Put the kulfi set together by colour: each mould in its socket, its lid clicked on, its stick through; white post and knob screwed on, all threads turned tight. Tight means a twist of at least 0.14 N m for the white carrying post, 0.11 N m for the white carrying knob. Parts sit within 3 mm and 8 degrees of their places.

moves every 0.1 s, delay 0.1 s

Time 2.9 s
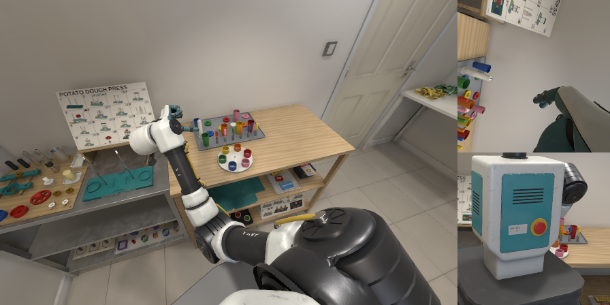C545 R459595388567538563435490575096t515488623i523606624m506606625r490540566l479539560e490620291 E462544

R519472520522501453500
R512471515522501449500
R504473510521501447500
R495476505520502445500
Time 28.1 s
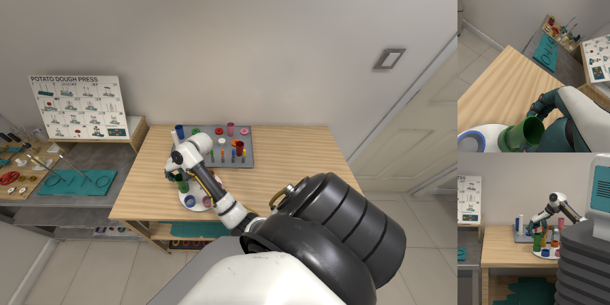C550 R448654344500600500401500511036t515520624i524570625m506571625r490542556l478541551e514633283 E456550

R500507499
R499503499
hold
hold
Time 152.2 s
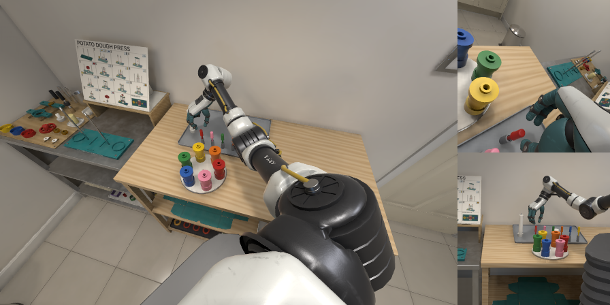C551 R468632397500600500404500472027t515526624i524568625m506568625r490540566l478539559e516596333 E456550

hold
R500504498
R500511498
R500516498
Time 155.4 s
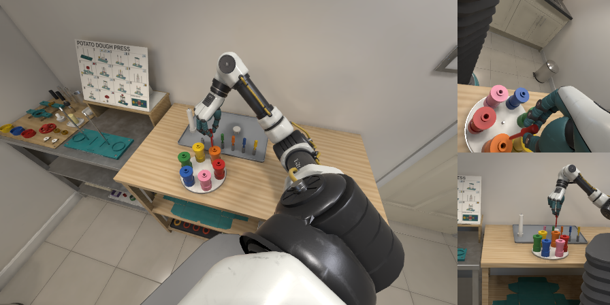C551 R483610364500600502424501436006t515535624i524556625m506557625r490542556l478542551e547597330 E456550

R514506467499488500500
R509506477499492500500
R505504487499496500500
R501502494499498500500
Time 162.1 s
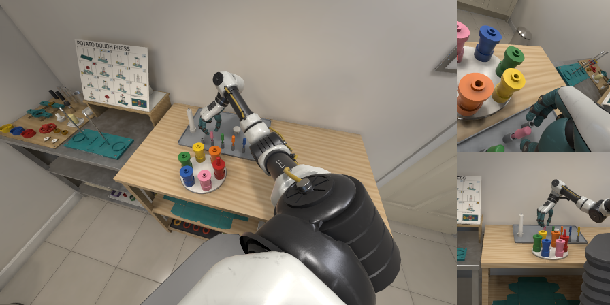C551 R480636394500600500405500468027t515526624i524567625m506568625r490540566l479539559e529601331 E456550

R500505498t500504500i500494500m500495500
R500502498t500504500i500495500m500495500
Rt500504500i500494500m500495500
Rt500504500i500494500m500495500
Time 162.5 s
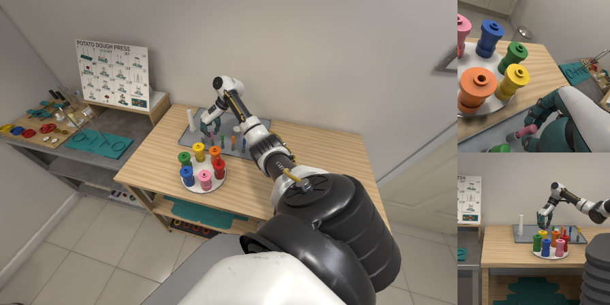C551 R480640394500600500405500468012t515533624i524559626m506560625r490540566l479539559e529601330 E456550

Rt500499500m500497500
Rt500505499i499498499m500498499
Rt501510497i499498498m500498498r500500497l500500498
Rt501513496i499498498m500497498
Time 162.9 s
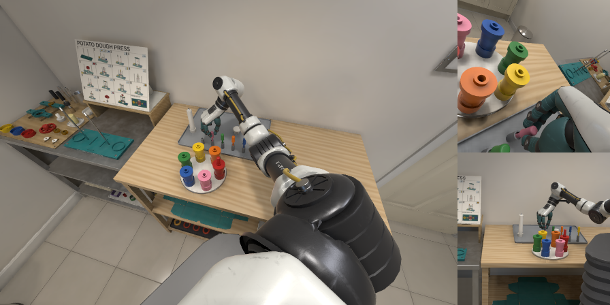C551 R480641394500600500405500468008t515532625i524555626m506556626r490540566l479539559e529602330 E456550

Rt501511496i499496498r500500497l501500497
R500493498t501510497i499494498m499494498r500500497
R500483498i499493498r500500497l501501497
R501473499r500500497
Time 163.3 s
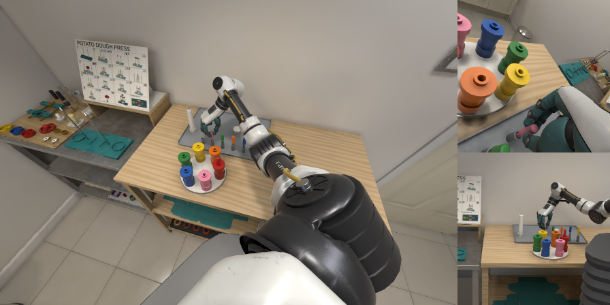C551 R480640393500600500405500468007t515535624i524557625m506557625r490540562l479539556e529601330 E456550

R500466499
R500463496t501511497r500501497l500500498
R500462492500499500500
R500463484500497499500
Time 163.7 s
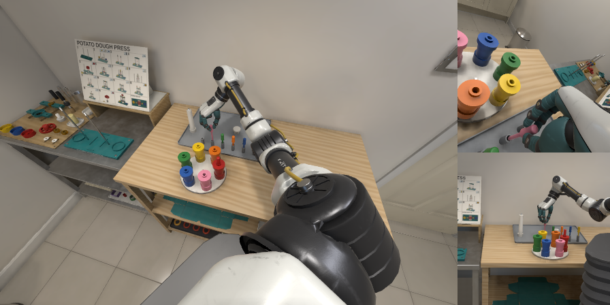C551 R480629393500600500405500468006t515535624i524556625m506556625r490540559l479540554e530599332 E456550

R498463474500495500500r499501498l500501498
R498468463499493500500m500494497
R498474454499491500500t501512496
R497482449499490500500r500502499l500501499
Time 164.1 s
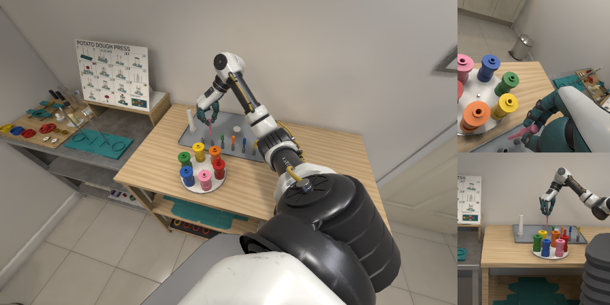C551 R480615385500600501407500463006t515535624i524556625m506557625r490541557l479541551e536598332 E456550

R497489448499490500500
R497495448499490500500
R497498448499490500500
R496500447499490500500
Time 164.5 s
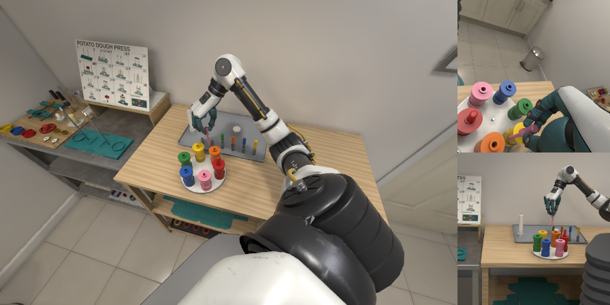C551 R479611366501600501413501451006t515535624i524556625m506556625r490543556l478542551e545599329 E456550

R496501447499490500500
R497502451499491500500
R497502458499492501500
R497502467499494501500
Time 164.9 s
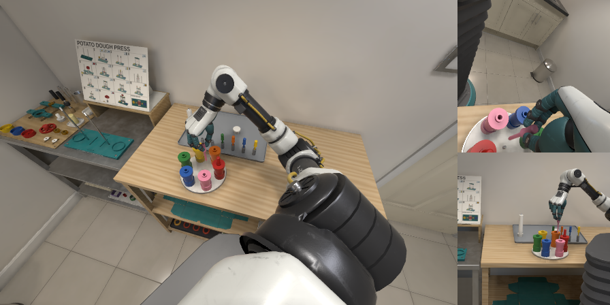C551 R477611348501600501419501441006t515535624i524556625m506556625r490543556l478542550e552602326 E456550

R498502477500495500500
R498502487
hold
R499499498499500500500
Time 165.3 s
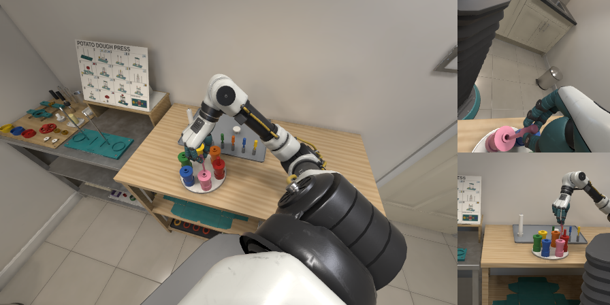C551 R477613337500600501425501434006t515535624i524556625m506556625r490543556l478542550e553604323 E456550

hold
hold
hold
hold
R498499499
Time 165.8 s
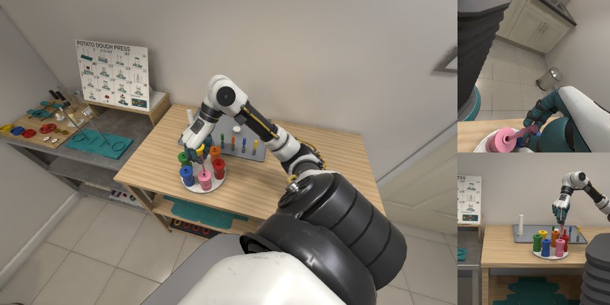C551 R477613336500600500425500434006t515535624i524556625m506556625r490543556l478542550e553604323 E456550

hold
R498499500
hold
hold
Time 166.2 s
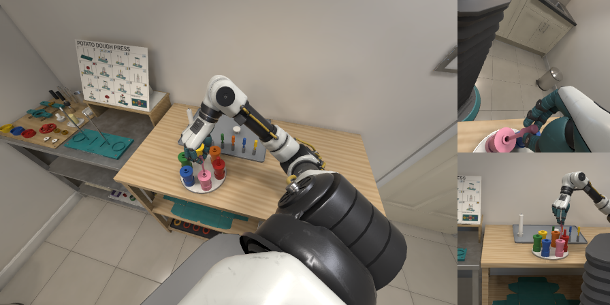C551 R476613336500600500425500434006t515535624i524556625m506556625r490543556l478542550e552605323 E456550

hold
R499503499
R498509499500500501500
R498515498
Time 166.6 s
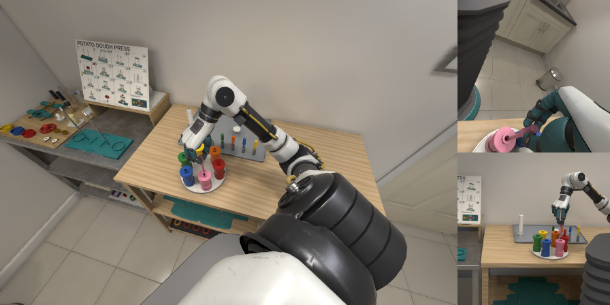C551 R476614336500600500425500434006t515535624i524556625m506556625r490543556l478542550e552605323 E456550

R498519499
R499523499
R499526499
R499526499501500500500
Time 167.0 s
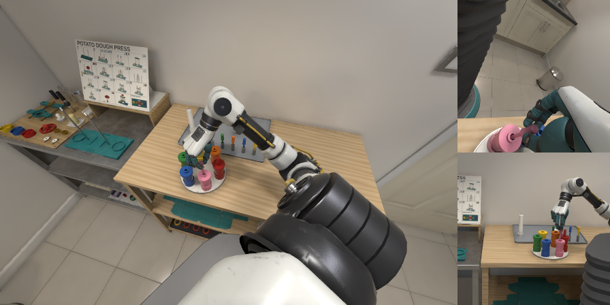C551 R476622337499600500425499434006t515535624i524556625m506556625r490543556l478542550e552609319 E456550

R499522499
R499516499
R500509499
R499504498
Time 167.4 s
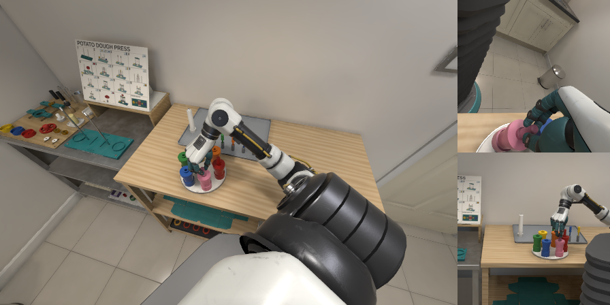C551 R476631337499600500425500434006t515535624i524556625m506556625r490543556l478542550e551614314 E456550

hold
hold
hold
R500500500t500508497i499495498m500496498
R500499500t500503499i499498499m500499499
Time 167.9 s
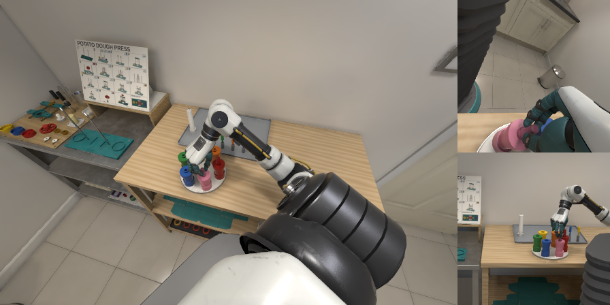C550 R476631336499600500425500434006t515535624i524556625m506556625r490543556l478542550e551615313 E456550

R499498500t500499500i500501500m500501500
R499496499t500497500i500504500m500503500
R499488499t500495500i500505500m500505500
R500479499t500490500i501513500m500511500r500498504l500498504
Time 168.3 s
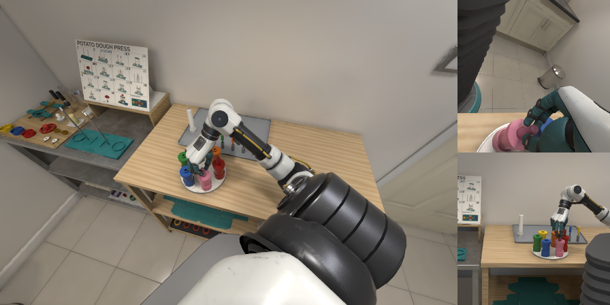C551 R476631336499600500425500434009t515533624i524557625m506558625r490543556l478542550e551614313 E456550

R503476502t500494500i500510500m500509500l500499503
R509479507i499506500m500505500r500498507l501498506
R518484515500499500500r500500504l501499503
R527488522i500499500r500500504l500500502
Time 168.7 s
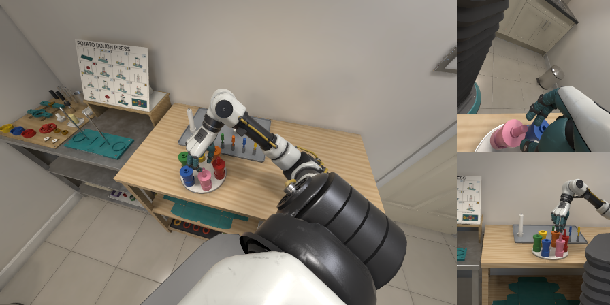C550 R478622338499600501425500434028t515526624i524568625m506568625r490541562l479540556e555608319 E456550

R536492529500498500500r500500502l500500502
R543495534500498500500r500500502
R546499537500498500500r500500502
R547503538500498499500l500500502
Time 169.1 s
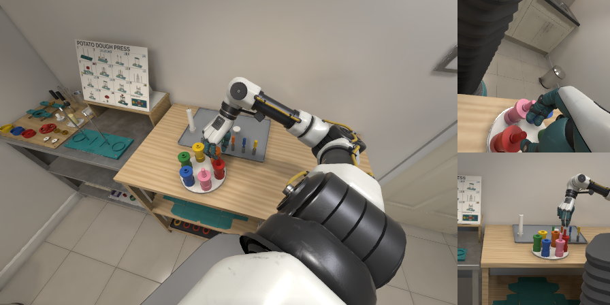C551 R491620348499600500426500432027t515526624i524568625m506568625r490541564l478539558e571587324 E456550

R546507538500498499500r500499501
R545509538500497500500
R546511538
R545513537500498499500
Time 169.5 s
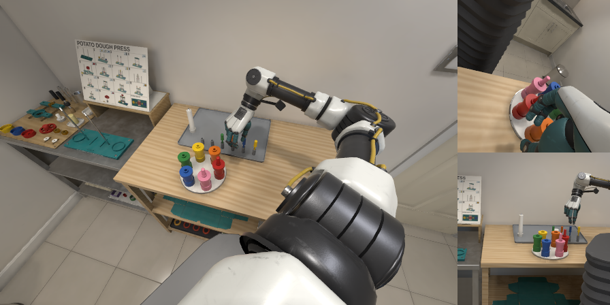C551 R511623365499600500429500430027t515526624i524568625m506568625r490540566l478539560e578572325 E456550

R541513533500498499500
R534513526500498499500
R524512518
R514510510
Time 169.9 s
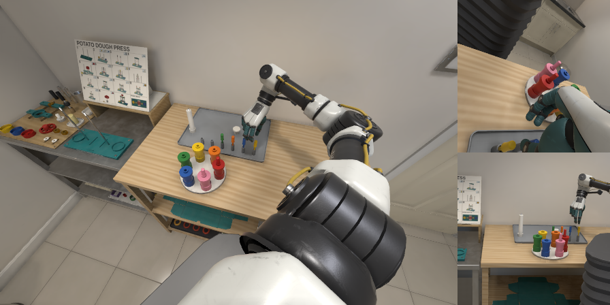C551 R527629378499600500430499429027t515526624i524567625m506568625r490540566l478539560e575577326 E456550

R506506504500499499500
hold
hold
hold
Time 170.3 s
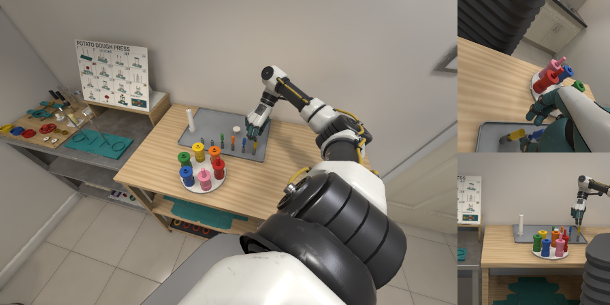C551 R530631380499600500431499428027t515526624i524567625m506568625r490540566l478539560e572581327 E456550

R500504498
R500511498
R500516498
R500517499t500504500i500495500m500495500
R500515499
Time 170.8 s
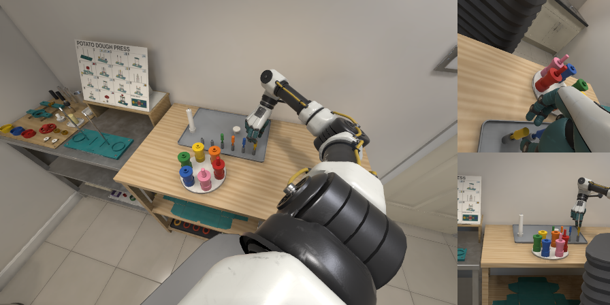C551 R530635380500600500431500428027t515526624i524567625m506568625r490540566l478539560e571583326 E456550

R499511498t500504500i500495500m500495500
R499506498501500499500t500504500i500495500m500495500
Ri500495500m500495500
R500499499t500503500i500495500m500495500
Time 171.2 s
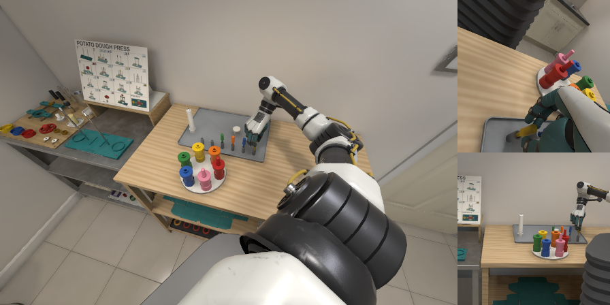C551 R530640380500600500431500428018t515530624i524562625m506563625r490540566l478539560e569587325 E456550

Rt500504500i500495500m500495500
Rt500504500i500495500m500495500
Rt500499500m501500500
Rt500504499i499498499m500499499
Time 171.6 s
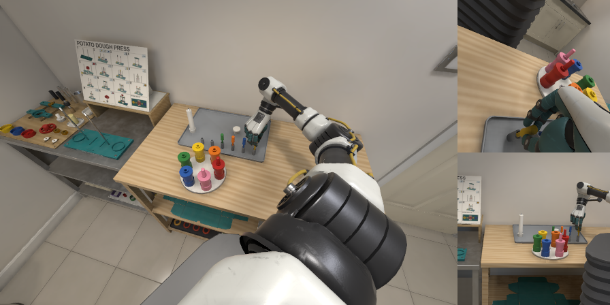C551 R530641380501600500431501428009t515533624i524556626m506557626r490540566l478539560e569587326 E456550

Rt501509497i498497498m500497498r500500497l501500498
Rt501512497m500496498
R499493498t501508498r500500497l501500497
R499483498r500500497
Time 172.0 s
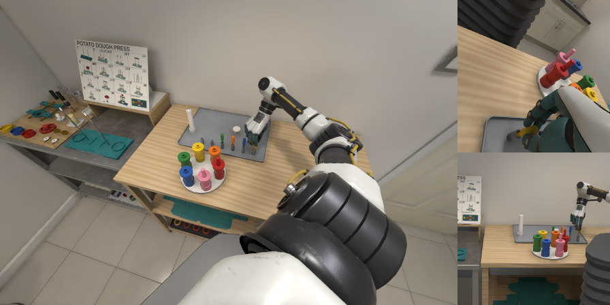C551 R530641380501600500431501428007t515534624i524556625m506556625r490540564l479539558e569587325 E456550

R500473499r500500497l501500498
R500466499r500500497l500500498
R500463498r500500497l500500498
R500462498l500500498
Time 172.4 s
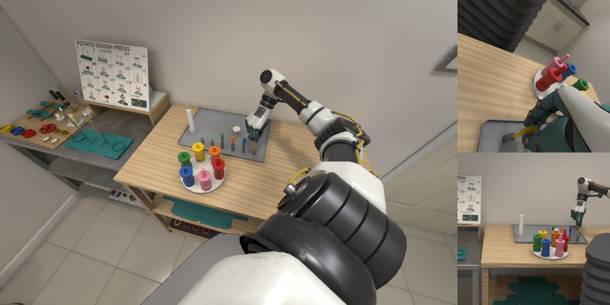C551 R530634380501600500431501428007t516534624i524556625m507556625r490540561l479539556e572582326 E456550

R497462498t500508497i499495498r500501497l500501498
R492463499500502501500l500501498
R482466499500505501500l500501498
R472472499500508500500t500509498m499496498r499501499
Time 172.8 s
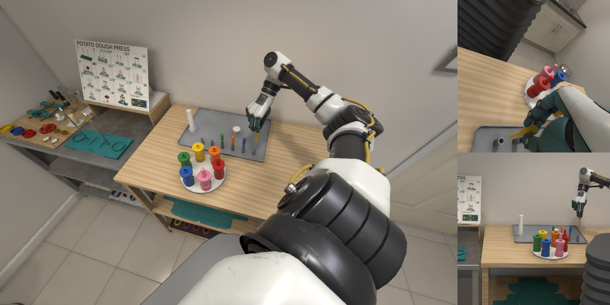C551 R529618380500600501430501428007t515534624i524556625m507556625r490541557l479540553e574573328 E456550

R459480498500511500500l500501499
R450487499500513500500r500502499
R444494499500515500500
R442497500500516500500t501510497m500495498r500502499
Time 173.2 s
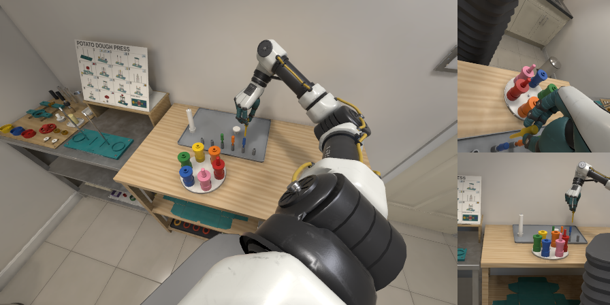C551 R517610380500600501423501437007t515534624i524556625m506556625r490541556l478541551e569578330 E456550

R445500499500515500500
R453500499500513501500
R463501499500510501500
R476501499501507500500
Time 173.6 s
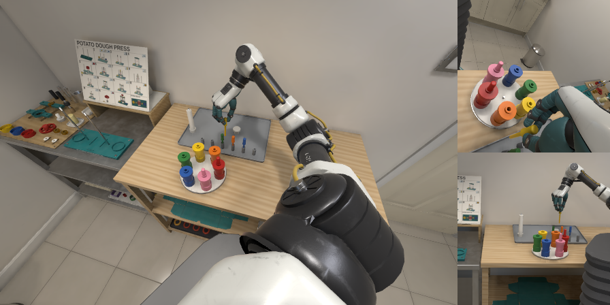C551 R494610380501600500411500455006t515535624i524556625m506556625r490543556l478542551e554590332 E456550

R487500499
R495499498
hold
hold
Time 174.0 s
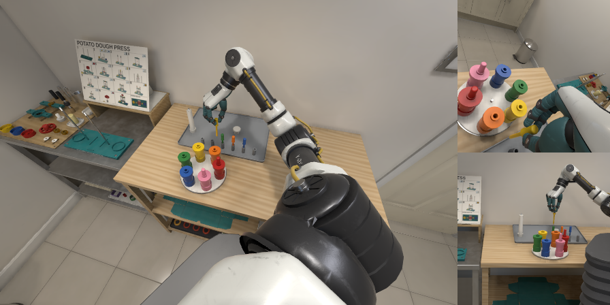C551 R487611381501600500408501461006t515535624i524556625m506556625r490543556l478542551e547594332 E456550

hold
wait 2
R501498498
hold
hold
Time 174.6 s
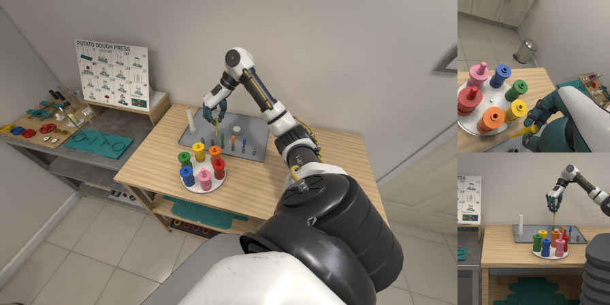C551 R487611380501600500408501461006t515535624i524556625m506556625r490543556l478542551e548594332 E456550

hold
B500501500
B501509500
B504523500
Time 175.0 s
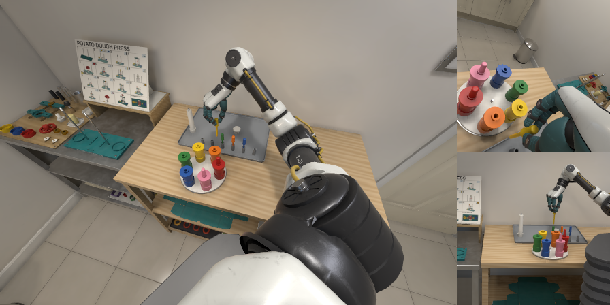C551 R487611380500600500408501461006t515535624i524556625m506556625r490543556l478542551e548594332 E456550

B506536500
B506538500
B504529501
hold
